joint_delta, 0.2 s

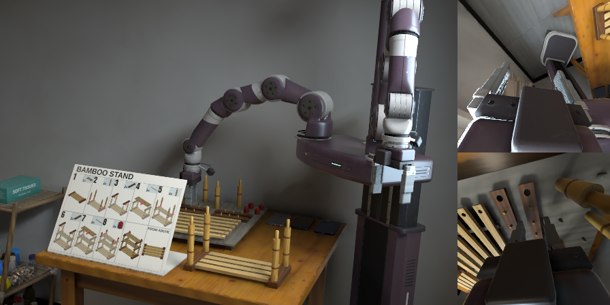R joints 55 70 27 46 0 36 -10, 344 -590 66, 0 0 -100, -70 -71 0, 40. L joints 51 0 14 143 0 22 -51, 193 353 333, 1 1 -100, 1 -100 -1, 94. Torso joints 846. Base. Camera 1201 1410 695, -44 -87 -19, -89 44 5

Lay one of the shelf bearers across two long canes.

R500538488475500499501500 B500500500
